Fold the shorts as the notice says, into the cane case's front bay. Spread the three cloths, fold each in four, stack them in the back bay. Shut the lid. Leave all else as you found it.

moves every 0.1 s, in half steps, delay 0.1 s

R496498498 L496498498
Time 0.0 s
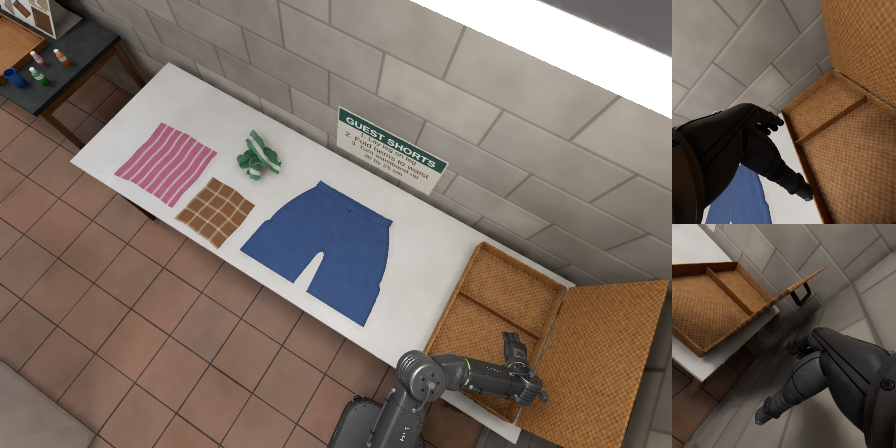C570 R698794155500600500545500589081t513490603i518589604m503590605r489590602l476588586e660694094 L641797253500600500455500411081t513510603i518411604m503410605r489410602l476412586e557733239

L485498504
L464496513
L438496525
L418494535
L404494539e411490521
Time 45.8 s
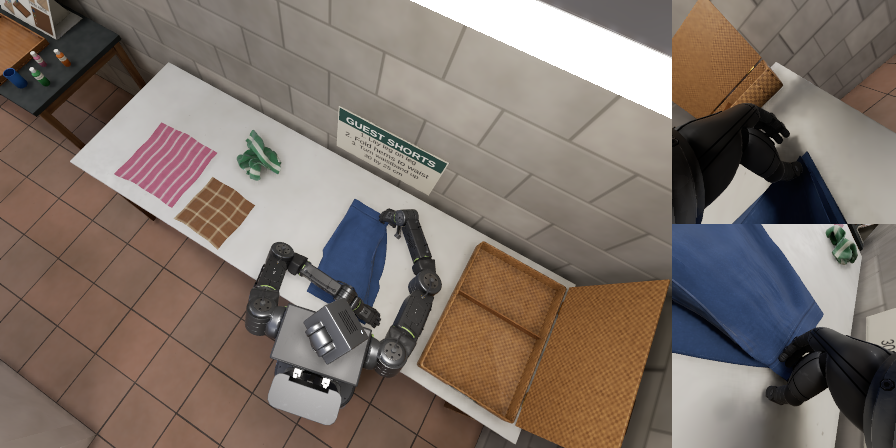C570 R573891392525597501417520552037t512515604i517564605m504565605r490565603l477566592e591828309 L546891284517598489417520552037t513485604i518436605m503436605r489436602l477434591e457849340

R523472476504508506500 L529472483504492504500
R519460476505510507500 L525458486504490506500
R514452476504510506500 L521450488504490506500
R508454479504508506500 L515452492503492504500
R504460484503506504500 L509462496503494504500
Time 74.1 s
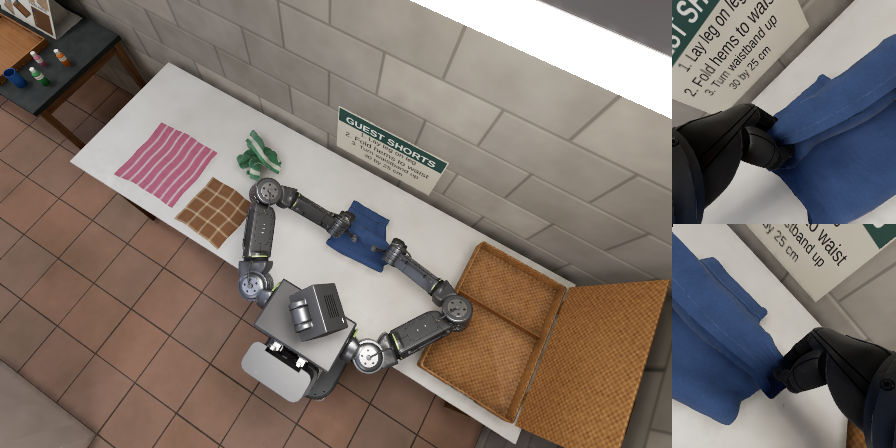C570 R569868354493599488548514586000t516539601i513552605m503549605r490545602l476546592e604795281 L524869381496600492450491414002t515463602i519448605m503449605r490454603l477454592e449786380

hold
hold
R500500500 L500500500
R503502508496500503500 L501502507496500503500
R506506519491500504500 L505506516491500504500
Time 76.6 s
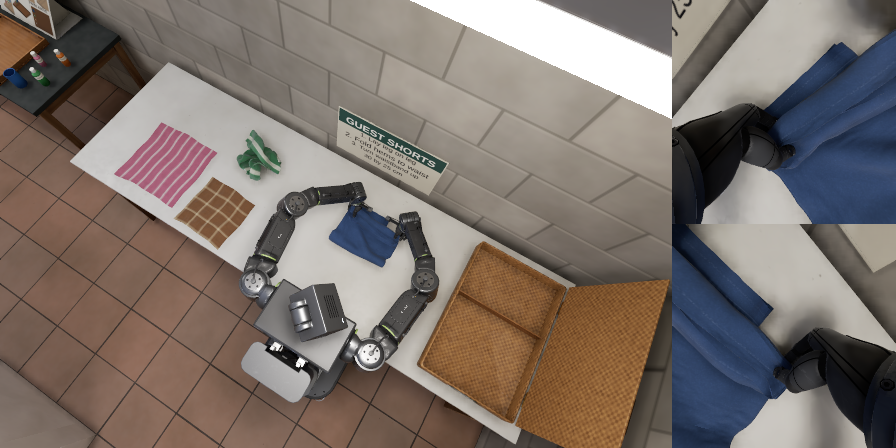C570 R578888375472584454544554572000t516539601i513552605m503548605r490545602l476546592e585813307 L533887401472584454457446428002t515463602i519448605m503450605r490454603l477454592e470808377

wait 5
Rt501519489i503481493m500494497r500501500l500502501 Lt502478488i498516494m501507497r500499500l499498501
Rt499503498i504493498m500504500r499509501l499510502 L497496496t499494497i499504498m500498499r499492500l498490502
R499496497t497480503i504511500m500514501r499518501l499518501 Lt498518502i499489500m500487500r499483500l498481501
Rt497470503i502515500m500519501r500520500l500521500 L496494498t498527502i500482500m500483500r500480499l501480499
R497494496t496469502i502519499l501515499 L498494499t498529501i500482500m500484500r501486499l501486499
Rt499483501i501511500m500510500r501509499l501509498 L499494497t499516500i500490500m500491500r500491499l502491499
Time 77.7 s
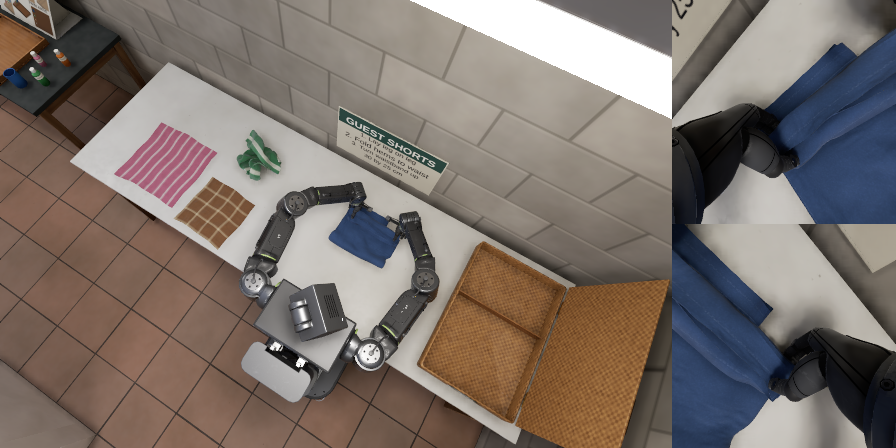C570 R579887375472584454544554572032t513518605i516563606m503564606r489563603l475566593e585813306 L532887401472584454457446428034t513482605i518435606m503436605r489436603l476434593e470808377

R499494497t500495500i501504500m500504500r500506499l501504499 L499494497t500505500i500498500m500497500l501496499
hold
L499494497r500499500
R499496497
L499494497
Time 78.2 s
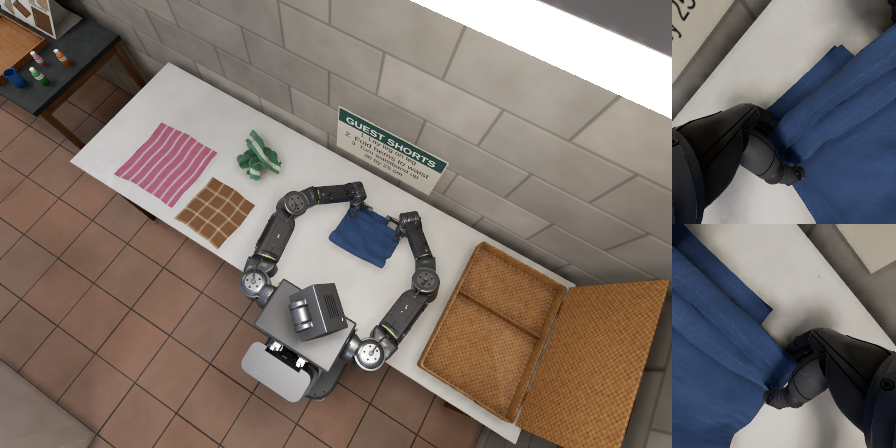C570 R579887375472584454544554572049t513509605i517570605m503570606r489571602l477572592e586813306 L532886401472584454457446428049t513491605i518430605m503430605r489430602l477428592e469807377

R497494496
Re495492506
R499494497 L499496497
L499494497
R498496499
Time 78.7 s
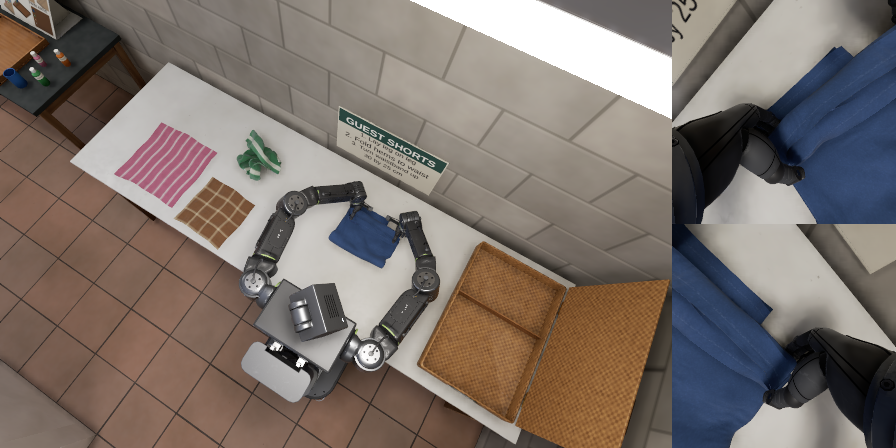C570 R578886375472584454544554572049t513509605i517570605m503570606r489571602l477572592e586811306 L532885401472584454457446428049t513491605i518430605m503430605r489430602l477428591e469807377

hold
hold
L496498498
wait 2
L499498497
hold
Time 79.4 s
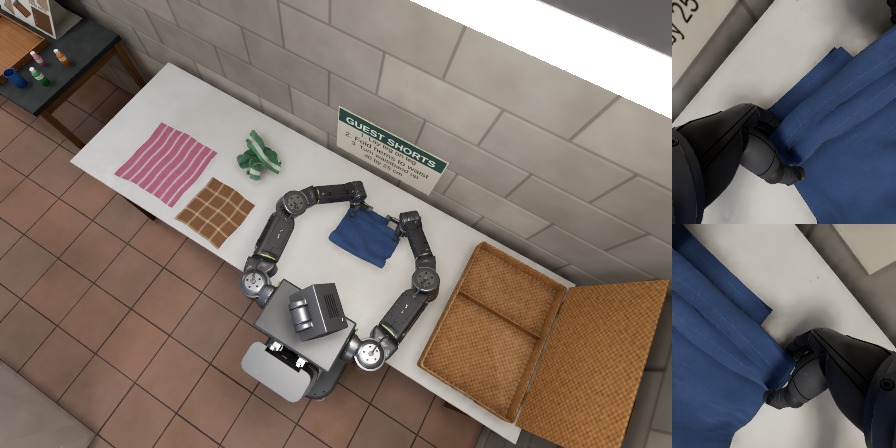C570 R578886375472584454544554572049t513509605i517570605m503570606r489571602l477572592e586811307 L532885401472584454457446428049t513491605i518430605m503430605r489430602l477428591e469807377

R499496497
R498496495 L499496497
hold
hold
R499498497 L497498496
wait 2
R493496496507500495500 L498496495506502496500e499490502
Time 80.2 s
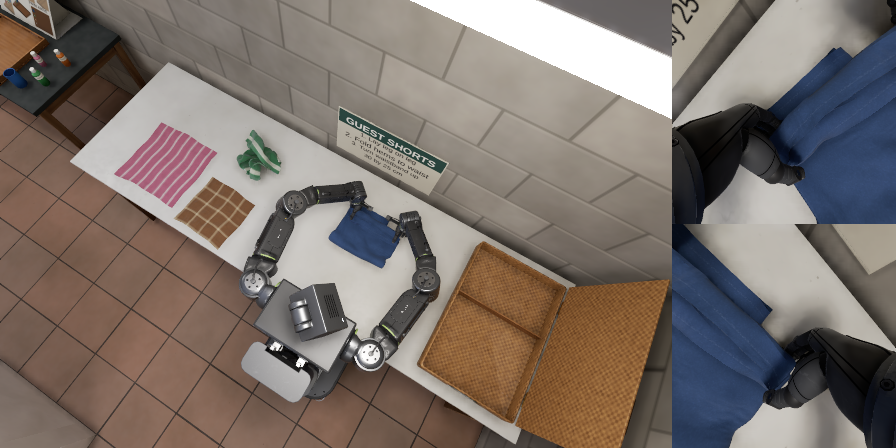C570 R578886375472584454544554572049t513509605i517570605m503570606r489571602l477572592e586811306 L532885401472584454457446428049t513491605i518430605m503430605r489430602l477428591e469806377

R487492494514500489500 L500496491515502492500
R479490492523502485500 L497492487525502486500
R474488489529502481500 L497492483531500482500
R472490488534502481500 L496492482533500478500
R472490488535500479500 L496494482533502478500e464486509
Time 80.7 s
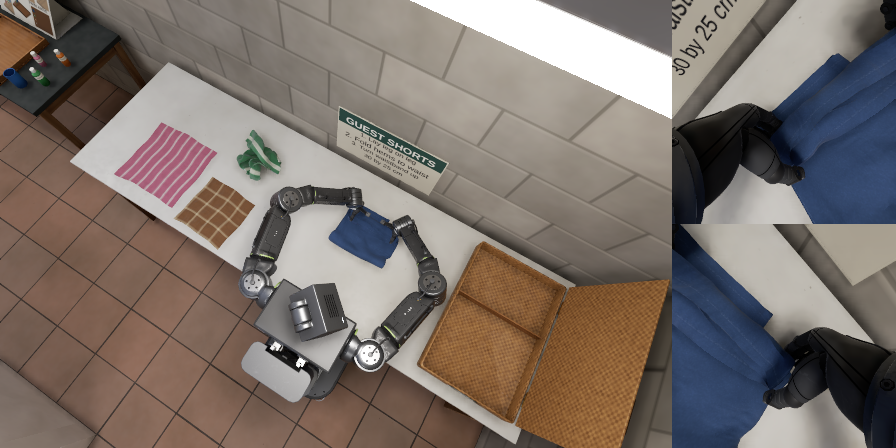C570 R575884374481592466549539578049t513509605i517570605m503570606r489571602l477572592e590807303 L533884400479592467452461421049t513491605i518430605m503430605r489430602l477428591e465801379

R475494488535500479500 L497496483534502477500
R477496488535500479500 L497496483536502478500
R481496488537500480500 L496498485536502478500
R486498488537502480500 L495498484535502479500
R488500487535500479500e507512490 L494502486535500479500
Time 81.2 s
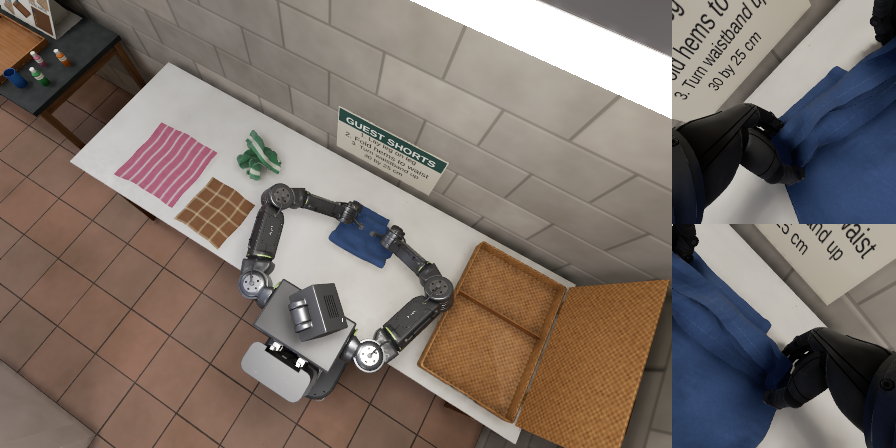C570 R571884373496600492553509584049t513509605i517570605m503570606r489571602l477572592e594803298 L532884397495600493447491416049t513491605i518430605m503430605r489430602l477428591e457798380

R490504488536500478500 L494504486536500478500e482526504
R491510487536500478500 L493508487536500478500
R491514487536500478500 L493512487534500477500
R493516487535500479500 L493514487534500477500
R492516489535500479500 L495516488536500478500
